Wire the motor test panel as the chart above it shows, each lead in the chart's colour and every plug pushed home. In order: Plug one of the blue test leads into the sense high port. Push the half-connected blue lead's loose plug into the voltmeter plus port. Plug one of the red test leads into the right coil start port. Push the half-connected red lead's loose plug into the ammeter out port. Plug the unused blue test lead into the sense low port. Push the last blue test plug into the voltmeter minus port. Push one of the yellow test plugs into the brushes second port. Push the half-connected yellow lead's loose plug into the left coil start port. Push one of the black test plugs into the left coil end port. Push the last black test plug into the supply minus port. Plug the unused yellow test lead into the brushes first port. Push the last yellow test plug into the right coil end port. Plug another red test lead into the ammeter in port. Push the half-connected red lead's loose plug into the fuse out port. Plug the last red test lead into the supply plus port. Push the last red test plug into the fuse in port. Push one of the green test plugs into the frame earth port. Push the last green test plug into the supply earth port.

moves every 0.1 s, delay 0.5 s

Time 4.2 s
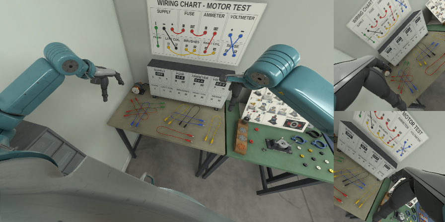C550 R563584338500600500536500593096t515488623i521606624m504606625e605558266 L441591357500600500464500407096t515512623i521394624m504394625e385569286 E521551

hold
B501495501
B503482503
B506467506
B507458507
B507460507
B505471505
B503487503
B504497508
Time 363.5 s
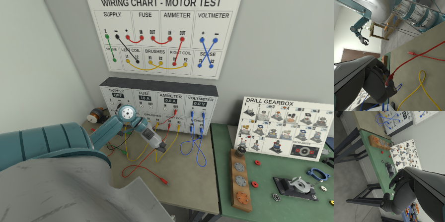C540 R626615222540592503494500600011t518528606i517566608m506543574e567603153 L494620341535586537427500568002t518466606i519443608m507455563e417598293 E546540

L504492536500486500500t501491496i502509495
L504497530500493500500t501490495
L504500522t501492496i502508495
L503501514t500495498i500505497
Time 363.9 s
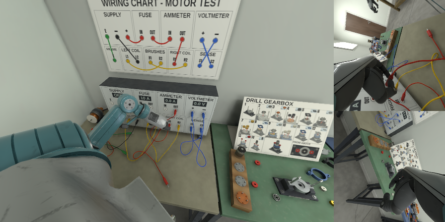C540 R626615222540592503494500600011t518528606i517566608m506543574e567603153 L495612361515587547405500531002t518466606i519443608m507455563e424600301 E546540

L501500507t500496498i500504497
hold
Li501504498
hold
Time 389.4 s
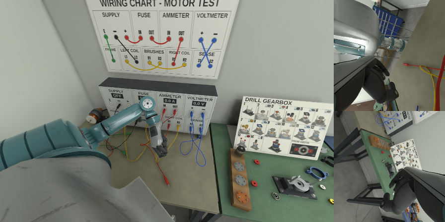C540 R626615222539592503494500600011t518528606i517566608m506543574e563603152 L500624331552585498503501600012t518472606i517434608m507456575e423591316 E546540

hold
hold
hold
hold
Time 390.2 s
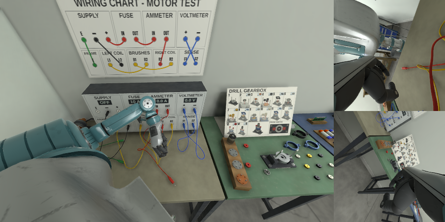C540 R626615222539592503494500600011t518528606i517566608m506543574e567603153 L500624331553585498503501600012t518472606i517434608m507456575e424591315 E546540

L501505482500508500500e495493504
L502510475500516500500e501497505
L503514472500523500500e509498509
L504518477500528500500e517494518
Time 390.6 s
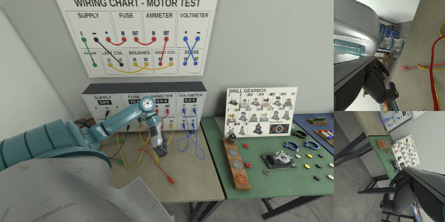C540 R626615222539592503494500600011t518528606i517566608m506543574e567603153 L500624331553585498503501600012t518472606i517434608m507456575e424591315 E546540

L503520484500531500500e523491523
L503521489500532500500e528492523
L503522490500531500500e530495520
L504525490500525500500e528500512
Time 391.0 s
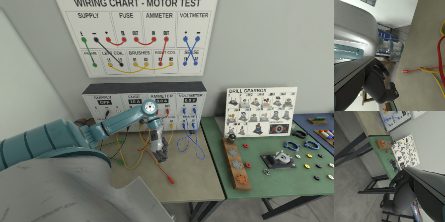C540 R626615222540592503494500600011t518528606i517566608m506543574e567603153 L501627323552585489520500598012t518472606i517434608m507456575e425589317 E546540

L505527490500518500500e523503506
L504524492500510500500e516502503
L503518495e508502500
L502509498
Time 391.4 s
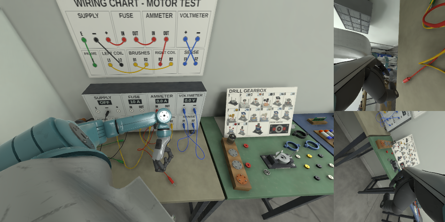C540 R626615222540592503494500600011t518528606i517566608m506543574e567603153 L502636315542585468561500579012t518472606i517434608m507456575e436586327 E546540

L500503499
hold
hold
hold
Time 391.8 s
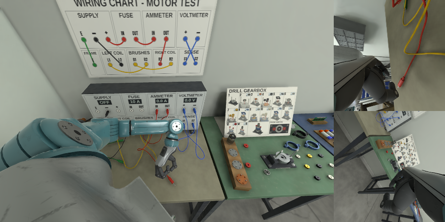C540 R626615222540592503494500600011t518528606i517566608m506543574e567603153 L503646311533585459577500563012t518472606i517434608m507456575e444587328 E546540

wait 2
L502508497501501500500
L503515494
L503516494500501500500
L503514496
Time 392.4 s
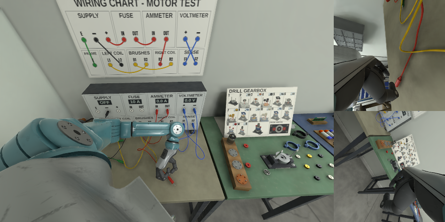C540 R626615222540592503494500600011t518528606i517566608m506543574e567603153 L504648311534585459577500564012t518472606i517434608m507456575e444588328 E546540

L502511498
L501508499
L501506499
L501504499
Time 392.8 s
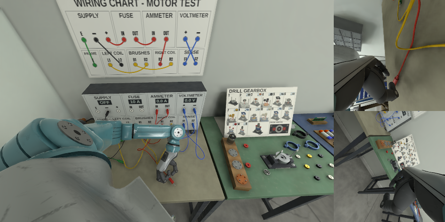C540 R626615222540592503494500600011t518528606i517566608m506543574e567603153 L505652309533585459578500563012t518472606i517434608m507456575e446590327 E546540

hold
hold
Lt500496499i500503499m500500498
Lt501492498i501507498m500500497
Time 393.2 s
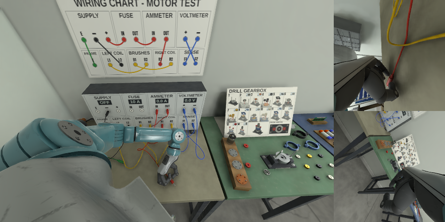C540 R626615222540592503494500600011t518528606i517566608m506543574e567603153 L505656308533585459578500562012t517472606i517434607m507456575e447591326 E546540

Lt501490497i502509497m500500497
Lt501492498i501508498m500500497
L500499501t501494498m500500497
L500496501t501494498i501506498m500500497
L499487501i501506498m500500497
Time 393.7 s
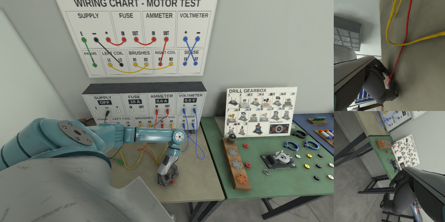C540 R626615222540592503494500600011t518528606i517566608m506543574e567603153 L505656308533585459578500562007t517469605i518437606m507456573e447591326 E546540

L498476502t500497499i501504499m500500497
L496465505500498499500t500498499i501503499m500500497
L493454508500494500500i500503499m500500497
L492446511500489500500t500497499i500504499m500500497
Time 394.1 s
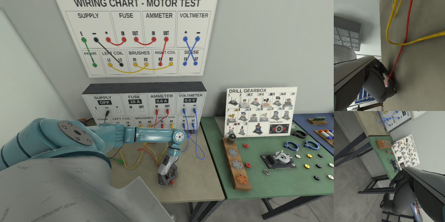C540 R626615222540592503494500600011t518528606i517566608m506543574e567603153 L505656308533585459578500562001t518464605i518440606m507456569e447591326 E546540

L491441512499485500500t500496498i500505498m500499498
L490441513499482500500t500494497i501506497
L490443513499479500500t500493497
L489454514499476500500t501492496i502508496
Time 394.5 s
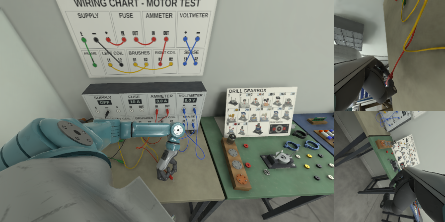C540 R626615222540592503494500600011t518528606i517566608m506543574e567603153 L504642311535585461575499566002t518465605i519441606m507456565e441586329 E546540

L487469516499473500500
L486483517499470500500t501490495i502510495e462444495
L485493517499468500500
L485498518500468500500
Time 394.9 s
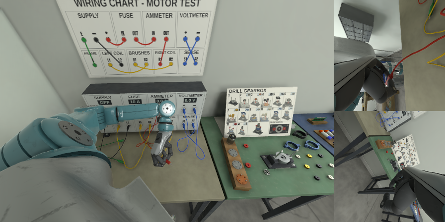C540 R626615222540592503494500600011t518528606i517566608m506543574e567603153 L500617316544585471556499583002t518465605i518441607m507455563e428572333 E546540

L485500519500468500500
L485500520500467500500e495441488
L484500521500466501500e489464482
L484500520500466500500e483479478
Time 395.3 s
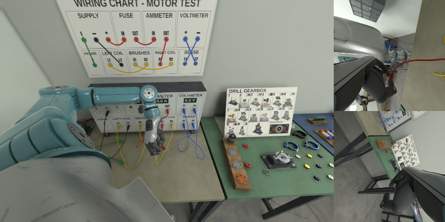C540 R626615222540592503494500600011t518528606i517566608m506543574e567603153 L495608324551585491517500599002t518465605i519441607m507455563e413549331 E546540

L484500519500467500500e483487478
L484501519500467501500e481492477
L484501519500467501500e483496478
L484500519500467500500t501492496i500508495e485497479
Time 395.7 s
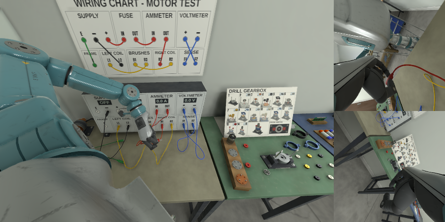C540 R626615222539592503494500600011t518528606i517566608m506543574e567603153 L488608333549586516469500595002t517465605i519441607m507455563e408523326 E546540

L484500519499467500500t501493497i500507496e488497482
L484501522499467500500t501496499i501504498m500500499e493496488
L483502527500467500500t501495498e500492496
L485502532500470500500t501496498i501504498e509488506
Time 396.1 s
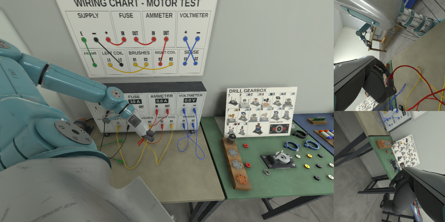C540 R626615222540592503494500600011t518528606i517566608m506543574e567603153 L480608342535586537427499569002t517465605i519441607m507455563e401519316 E546540

L486502537500473500500t500495498i500505497
L490502537500480500500t500496499i500504498
L494502534500489500500
L497502527500495500500t500496498
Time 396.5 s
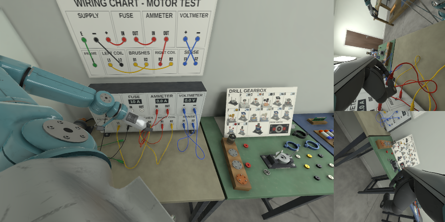C540 R626615222540592503494500600011t518528606i517566608m506543574e567603153 L473609352513587548404500526002t518465606i519441607m507455562e398517311 E546540

L498502519
L499501511
hold
L501499501
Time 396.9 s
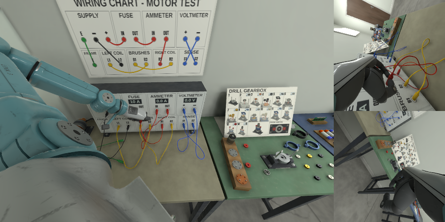C540 R626615222540592503494500600011t518528606i517566608m506543574e567603153 L467609367499587550400500497002t518465606i518441607m507455562e403514317 E546540

hold
L500500500
hold
hold
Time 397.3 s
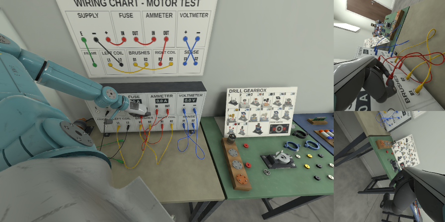C540 R626615222540592503494500600011t518528606i517566608m506543574e567603153 L467610373498587550400500496002t518465606i518441607m507455562e404516319 E546540

hold
L500500501
L499501502500501500500
L498501503500502500500
L498501503500503500500
L499501504
L500501505
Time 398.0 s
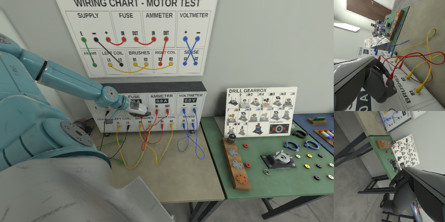C540 R626615222540592503494500600011t518528606i517566608m506543574e567603153 L467610373498587550400500496002t518465606i518441607m507455562e404516319 E546540

L500500506
L500499506
L499499506
L499499505
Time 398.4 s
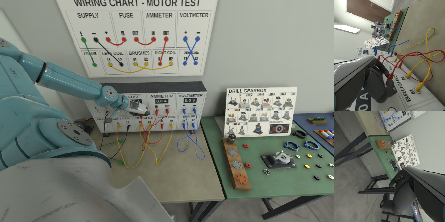C540 R626615222540592503494500600011t518528606i517566608m506543574e567603153 L466610375499587550400500499002t518465606i518441607m507455562e403519318 E546540

Lt499495498i501506497
Lt499494497
Lt500493497i502507496
Lt500491496i502508495
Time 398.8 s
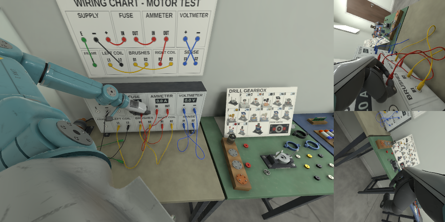C540 R626615222540592503494500600011t518528606i517566608m506543574e567603153 L466610377499587550400500499002t518465606i518441607m507455562e403519319 E546540

L500500502t500489494i502510494m500500501
L500500504500501500500t500488494i501511494
L500499506500503500500
L499499508500503500500t500487493i502512493
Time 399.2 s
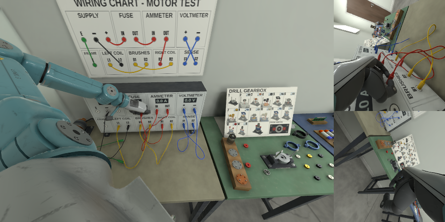C540 R626615222540592503494500600011t518528606i517566608m506543574e567603153 L466610377499587550400500499002t518465606i519441607m507455562e403520319 E546540

L499499509501503500500e495512498
L499500509501503500500e495512498
L499499508500502500500e497508499
L499499506500501500500e500503501
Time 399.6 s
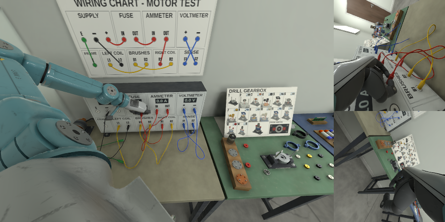C540 R626615222540592503494500600011t518528606i517566608m506543574e567603154 L466610378500587549400500501002t519465606i518441607m507455563e403521319 E546540

hold
hold
hold
Lt501492496i502508496
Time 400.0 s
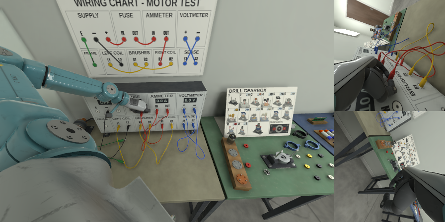C540 R626615222540592503494500600011t518528606i517566608m506543574e567603153 L466610380502587550400500505001t519465606i518441607m507455563e401525319 E546540

Lt500498499i500503499
Lt500501500i500499500
Lt500502500
Lt500503501i500498500
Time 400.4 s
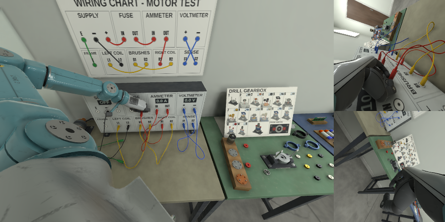C540 R626615222540592503494500600011t518528606i517566608m506543574e567603153 L466610381503587550400500505000t517464606i518442607m507455563e401525319 E546540

Lt500503500i500497500
Lt500503501
hold
Lt499502500
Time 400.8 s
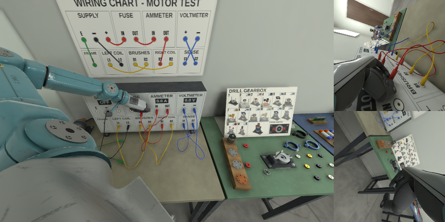C540 R626615222540592503494500600011t518528606i517566608m506543574e567603153 L466610381503587550400500505002t518465606i519441607m507455563e401525319 E546540

L500499500i499500500
hold
hold
L500501499
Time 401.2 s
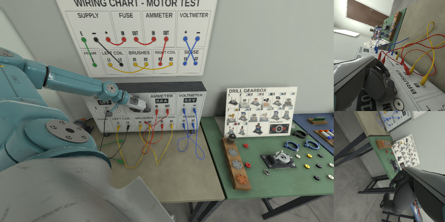C540 R626615222540592503494500600011t518528606i517566608m506543574e567603153 L466610381503587550400500505006t518468607i518438607m507455563e401525319 E546540

L500502495500498500500
L501502490500497500500
L502502483500495500500i500499500m500501504
L502502481500494500500t501500500m500500506
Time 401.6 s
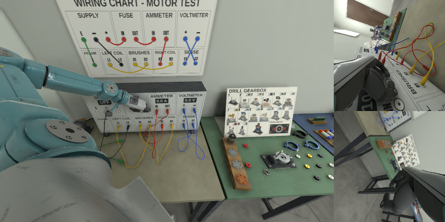C540 R626615222540592503494500600011t518528606i517566608m506543574e567603153 L466610381503587550400500505007t517469606i518438607m507455563e401525319 E546540

L502501484499495500500i500499501m500500506
L501501491499497500500m499500506
Lt500501500m499501505
hold
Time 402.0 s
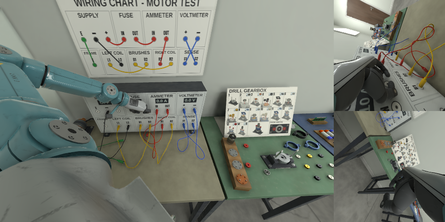C540 R626615222540592503494500600011t518528606i517566608m506543574e567603153 L466610377500586550400500501007t517469606i518438607m507455564e402521318 E546540

Lm500500502
hold
hold
B500499501
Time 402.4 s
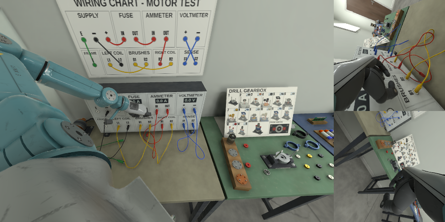C540 R626615222540592503494500600011t518528606i517566608m506543574e567603153 L466611373498587550400500495008t518469606i518437608m506456572e405516319 E546540

B502496508
B504491520
B506485533
B508479545
L501499499 B510474555
B511470563
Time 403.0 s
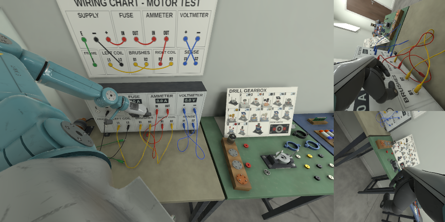C540 R626615222540592503494500600011t518528606i517566608m506543574e568603153 L467611373498587549400500496008t518470606i518437608m506456574e405516319 E546540

B513468569
B514467573
B514466574
B514466573
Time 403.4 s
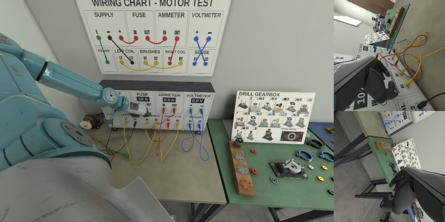C540 R626615222540592503494500600011t518528606i517566608m506543574e567603153 L467611373498587549400500496008t518470606i518437608m506456574e405516319 E546540

B513468569
B512471563
B510475555
B508480545
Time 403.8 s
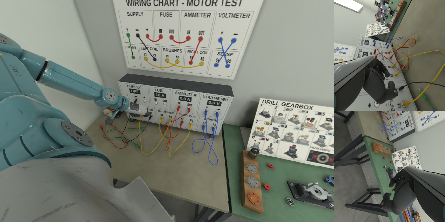C540 R626615222539592503494500600011t518528606i517566608m506543574e567603153 L467611373498587549400500496008t518470606i518437608m506456574e405516319 E546540

B506485533
B503490521
hold
hold
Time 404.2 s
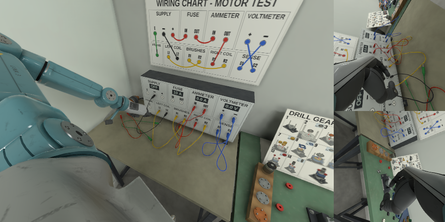C540 R626615222539592503494500600011t518528606i517566608m506543574e567603153 L467611373498587550400500496008t518470606i518437608m506456574e404516319 E546540

hold
hold
hold
hold
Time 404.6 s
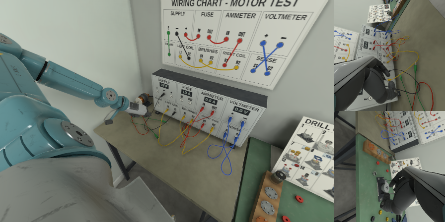C540 R626615222539592503494500600011t518528606i517566608m506543574e567603154 L467611373498587550400500496008t518470606i518437608m506456574e404516319 E546540

hold
hold
L503501499500501500500
L511503496499505499500
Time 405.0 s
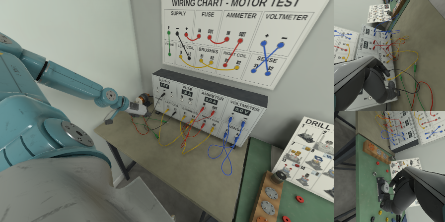C540 R626615222540592503494500600011t518528606i517566608m506543574e567603153 L467611373498587550400500496008t518470606i518437608m506456574e405516319 E546540

L521506491498509498500
L531508486497513498500
L540510480497518498500
L547511476497521497500
L551510472497524496500
